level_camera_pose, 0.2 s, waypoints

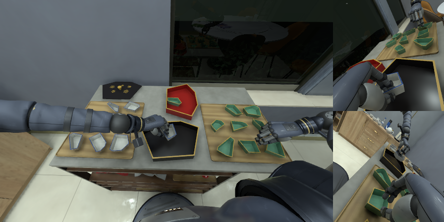R 436 504 250, -30 95 1, -95 -30 3, 14, tips 15 33 124, 23 61 125, 6 61 126, -10 40 66, -21 39 59. L -9 496 289, 34 94 0, -78 28 -56, 0, tips 15 -40 124, 23 -53 126, 6 -53 125, -10 -43 56, -22 -42 51. Base. Head -16 49. Camera 1373, 0 75 66, 100 0 0
R609626313470595501405470503014t500500500i500500500m500500500r500500500l500500500 L498624322534594500422528444000t500500500i500500500m500500500r500500500l500500500 B500500500 E500500

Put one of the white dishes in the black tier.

L504624319534594495414528458000t501488496i498508497m500506497l501500500
